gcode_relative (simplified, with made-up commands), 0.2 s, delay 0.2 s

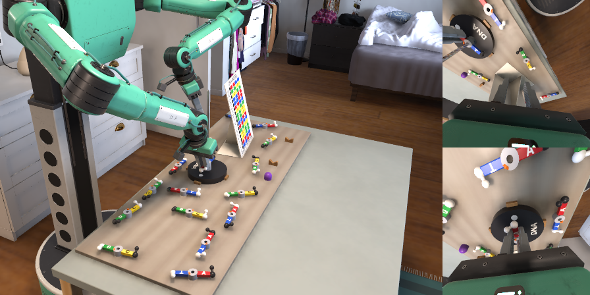R 515 -31 61, 1 37 -93, -100 0 -1, 11. L 417 124 181, 26 23 -94, -67 74 -1, 34. Base. Camera 1040 -1094 770, -35 81 -48, 91 41 3

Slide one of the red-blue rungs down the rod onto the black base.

T1 G91 G1 X0.1 Y-0.1 Z-0.4 A0.1 B0.1 C0.1 S21.3
T2 G91 G1 X0.0 Y0.0 Z0.0 A0.2 B0.2 C0.0 S34.0
